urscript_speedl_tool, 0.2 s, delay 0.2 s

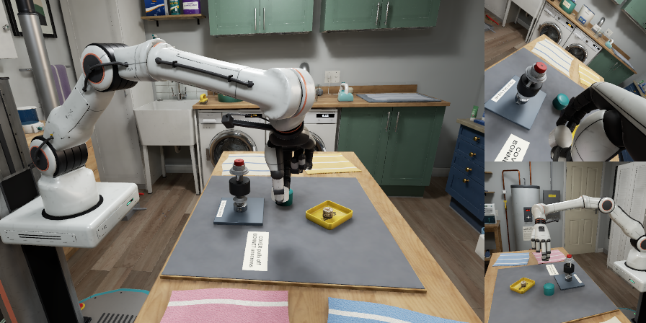R 86 329 665, 2 100 1, 21 -1 98, 33, tips 21 36 176, 34 91 178, 9 91 178, -14 57 85, -30 57 77. Camera 1331, -1 35 94, 100 3 0

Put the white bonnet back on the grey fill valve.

speedl(in_tool([0.136, 0.120, -0.121, 0.00, -0.01, -0.46]), a=5)
rq_move(220)
set_thumb([0.000, 0.000, 0.000])
set_index([0.000, 0.000, 0.000])
set_middle([0.000, 0.000, 0.000])
set_ring([-0.005, 0.003, -0.006])
set_little([-0.002, 0.004, -0.009])
